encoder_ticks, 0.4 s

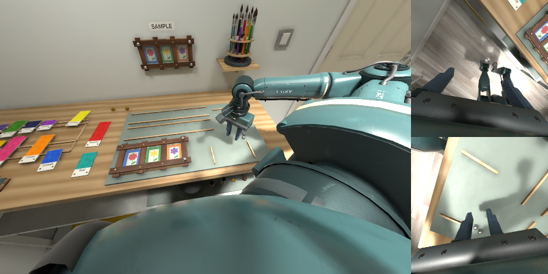R joints 92 92 -104 125 -97 80 -67, 316 -391 928, 0 0 -100, 98 19 0, 30. L joints 112 65 -85 126 -67 104 -116, 331 251 1129, 0 0 -100, 0 -100 0, 110. Torso joints 422. Base. Head -40 48. Camera 90 -51 1348, 51 -43 -74, -64 -77 0
3091,3090,860,3470,939,2954,1288,30,3326,2790,1076,3476,1282,3234,725,110,422,0,0,2048,1593,2593

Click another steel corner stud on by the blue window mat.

3118,3177,801,3391,927,2920,941,30,3327,2790,1073,3477,1280,3232,724,110,423,0,0,2048,1595,2592
